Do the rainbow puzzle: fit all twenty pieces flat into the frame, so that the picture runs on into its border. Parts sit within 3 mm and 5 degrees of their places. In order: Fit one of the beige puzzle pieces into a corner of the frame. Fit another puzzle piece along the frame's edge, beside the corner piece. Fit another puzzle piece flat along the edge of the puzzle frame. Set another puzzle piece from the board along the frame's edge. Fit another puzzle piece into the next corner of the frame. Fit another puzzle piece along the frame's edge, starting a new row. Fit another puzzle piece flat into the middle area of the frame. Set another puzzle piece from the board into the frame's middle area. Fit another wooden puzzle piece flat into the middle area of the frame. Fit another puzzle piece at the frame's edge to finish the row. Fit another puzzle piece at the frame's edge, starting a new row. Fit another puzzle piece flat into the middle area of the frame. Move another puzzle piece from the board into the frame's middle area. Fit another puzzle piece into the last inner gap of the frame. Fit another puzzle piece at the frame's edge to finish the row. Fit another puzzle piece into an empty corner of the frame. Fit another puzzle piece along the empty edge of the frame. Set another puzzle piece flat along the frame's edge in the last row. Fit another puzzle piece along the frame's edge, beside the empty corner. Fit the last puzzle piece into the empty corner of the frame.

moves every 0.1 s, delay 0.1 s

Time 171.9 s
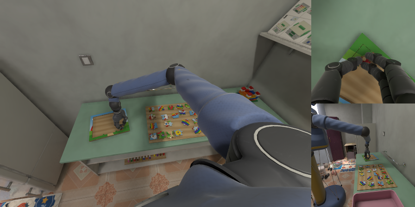C546 R428718396500600500443500418001t500486676i515515677m485505676e528592395 E469545

Rt500481501i500518501m500520502
Rt500481501i500518501
Rt500486500i500514500m500509501
Rt500491500i500510500m500504500
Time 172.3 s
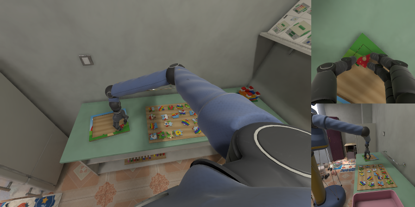C546 R428718396500600500443500418039t500466676i515531677m485524678e528592395 E469545

R500500499t500499500i500502500m500502500
R501498500t500508499i500495500m500499500
R501491499t500513498i500491499m500496499
R502482498501499500500t500513498i500490499m500494499
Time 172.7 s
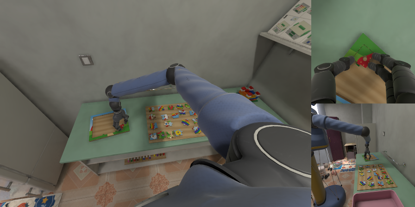C546 R429717396500600500443500418035t500470676i515531677m485524677e529591395 E469545

R512474496500493500500e513482506
R525473492500486500500t500496501i500503501m500504501
R539482489500479500500t500496502i500501501m500506501
R550493486500472499500
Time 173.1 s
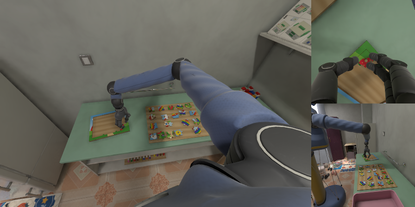C546 R440708393500600501460501408030t500473675i515528677m485523677e540584398 E469545

R553497485500468499500t500499501i500499501m500503501
R553498485500466499500
R554499485499465499500e548490498
R554499484499465499500e549487497
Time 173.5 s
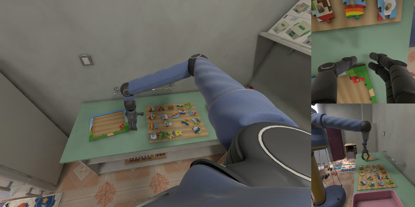C546 R463708387500600501511501401032t500472676i515527678m485526678e561579399 E469545

R553499485500465500500e549489494
R553500485500465500500e550490492
R554499485500465499500
R553499485500466499500
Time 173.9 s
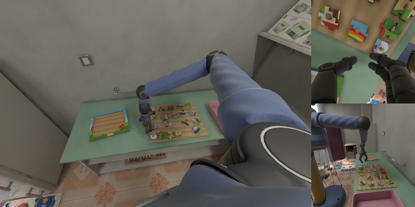C546 R487708381499600501561502420032t500472676i515527678m485526678e583573396 E469545

R550499485499468499500
R545502486499470499500
R535505490500476499500
R526508492500482499500
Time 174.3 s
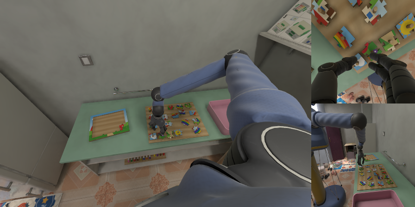C546 R505708377499600501587501451032t500472676i515527678m485526678e598572391 E469545

R513508495500489500500
R503506498500495500500
R500503499
R500500499e500498500
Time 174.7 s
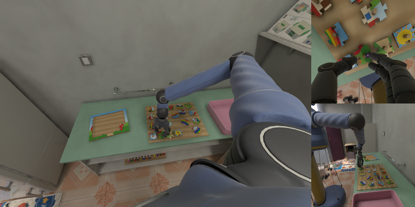C546 R510712375499600500593501464032t500472676i515527678m485526678e603573388 E469545

hold
hold
R500503496t500504500i500496500m500495500
R500507495i500495500
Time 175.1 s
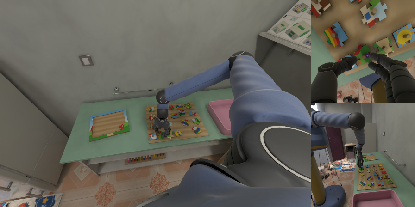C546 R510713375499600500593501464032t500472676i515527678m485526678e603572389 E469545

R499509496t500504500i500495500m500495500
R499509497t500504500i500495500m500495500
R500506498t500504500i500495500m500495500
R500502499t500504500i500495500m500495500
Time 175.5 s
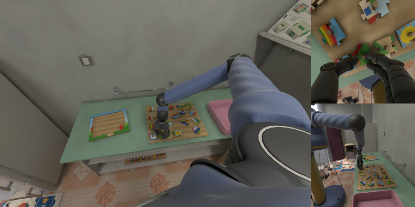C546 R510717374500600500593500464019t500478676i515520678m485519678e602575389 E469545

Rt500504500i500495500m500495500
Rt500504500i500495500m500495500
Rt500504500i500495500m500495500
Rt500504500i500495500m500495500
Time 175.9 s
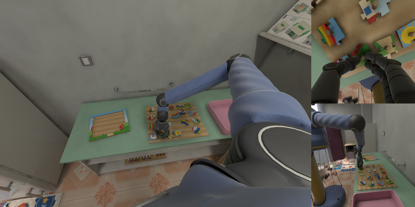C546 R510718374499600500593501464009t500483676i515514678m485514678e602575389 E469545

Rt500504500i500495500m500495500
Rt500504500i500495500m500495500
Rt500501499i500498499m500499499
Rt500505498i500495498m500497498
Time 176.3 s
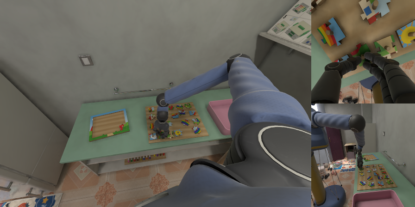C546 R510717374499600500593501464003t500485677i515512679m485509678e602575389 E469545

Rt500508496i500493496m500496497
Rt500509496i500492496m500495497
Ri500492497
Ri500491497m500497499
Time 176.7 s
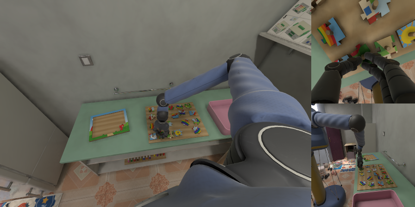C546 R510718374499600500593501464000t500487675i515512678m485505675e602575389 E469545

R500498499
R499490499
R496482499500501500500
R485477501500505500500
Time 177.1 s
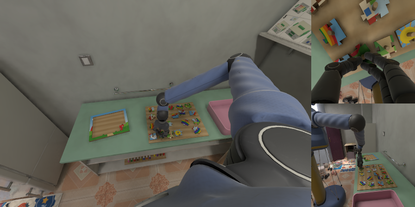C546 R509714374499600500593501463000t500487675i515512678m485503675e603574389 E469545

R470477504500511500500
R456484507500517500500e460496516
R447493509500522499500
R443498509500526499500
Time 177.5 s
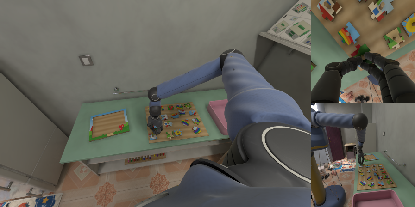C546 R495707377499600501584501446000t500487675i515512678m485503675e592572393 E469545

R443498509500528500500
R445498508500528501500
R444498509501528501500
R444498509501528500500e449508505
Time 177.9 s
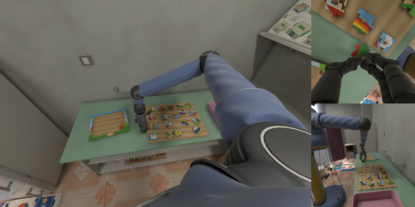C546 R467707382500600500550500413000t500487675i515512678m485503675e564577399 E469545

R443498509500528500500
R443498509500528501500
R445499509501528501500
R445498509501527500500
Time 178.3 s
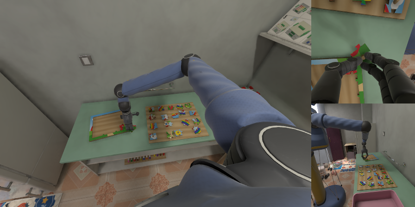C546 R443708386500600500508500400000t500487675i515512678m485503675e541581399 E469545

R445498509501527500500
R448499508501526501500
R454501507501524501500e458507492
R464504506501519500500e465509491
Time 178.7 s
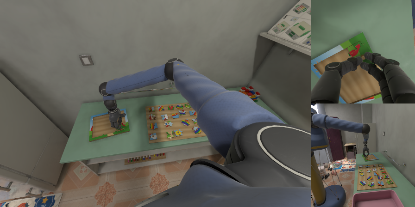C546 R423708390501600500473500404000t500487675i515512678m485503675e525585396 E469545

R474506504501514500500e476510492
R486508501501508501500
R496507500501504501500
R500503499t500506498i500490496
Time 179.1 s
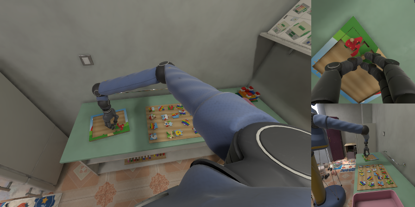C546 R413712392501600500455501410000t500487675i515512678m485503675e514589393 E469545

R500500499
hold
hold
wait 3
R501499499
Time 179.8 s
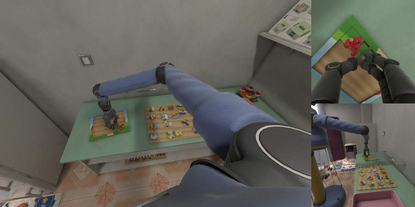C546 R413712392500600501455501411000t500487676i515512678m485503675e514589393 E469545

hold
hold
hold
R501503497500497500500
R502507496500494500500
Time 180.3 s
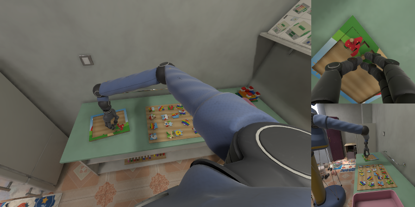C546 R413712392500600501455501411000t500487676i515512678m485503675e514589393 E469545

R502508497500495500500
R501506498
R500505498500499500500
R500503498
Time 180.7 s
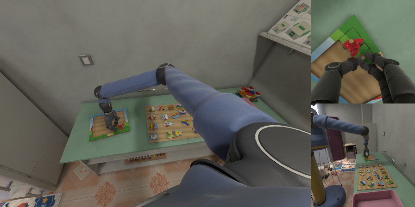C546 R414716391500600500461500408000t500487676i515512678m485503675e514591392 E469545

R500503499
R500503499
R500503498
R500502498
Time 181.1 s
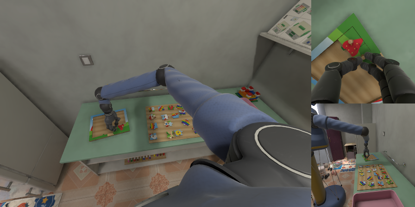C546 R414718391500600500462500408000t500487676i515512678m485503675e514592392 E469545

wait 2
R500500499t500503499i500495498
Rt500501500i500500501
Rt500498500i500502500m500502500
Rt500497500i500503500m500503500
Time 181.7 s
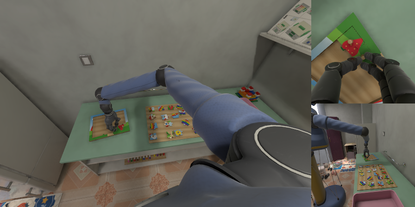C546 R414718391500600500462500408000t500486676i515512678m485503675e514592392 E469545

Rt500496500i500504500m500505501
Rt500491500i500510500m500512501
Rt500484500i500516500m500518502
Rt500483500i500517500m500517502
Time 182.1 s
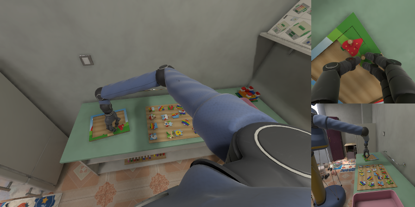C546 R414719391500600500462500408016t500478676i515519677m485513676e514592392 E469545

Rt500486500i500515500m500512502
Rt500491501i500510501
Rt500498501i500503501
R500499499t500506499i500496500m500499500
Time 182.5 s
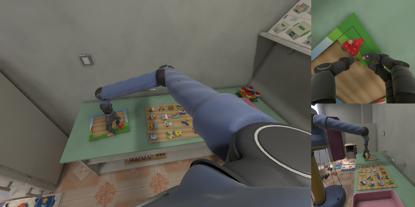C546 R414719391500600500462500408041t500464676i515531677m485524677e514592392 E469545

R500495500t500511498i500492499m500496499
R500487500t500512498i500491499m500494499
R507478498501496500500t500508498m500495499
R519472496501489500500t500505499i500495499
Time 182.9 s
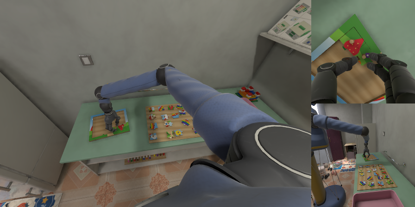C546 R416714391500600501464501407023t500476675i515523676m485520676e516589393 E469545

R532476495500482500500t500496502i500504502m500507502
R541488493499474499500e535485509
R546496493500469499500e537486508
R546499492500466500500e540487507
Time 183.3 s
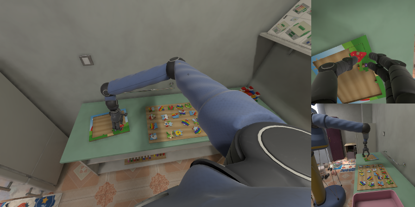C546 R432708389500600501500501400031t500473676i515526678m485526678e531582398 E469545

R547499492499464499500m500501500
R547498492499464499500
R546499492500465499500
R546499492500465500500
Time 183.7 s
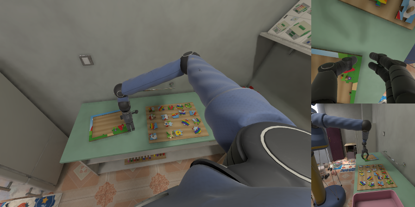C546 R453708386500600501552501415032t500472676i515527678m485526678e550576400 E469545

R547499492500464500500e541487499
R548499493500464499500
R547499493500464499500
R546499492499464499500
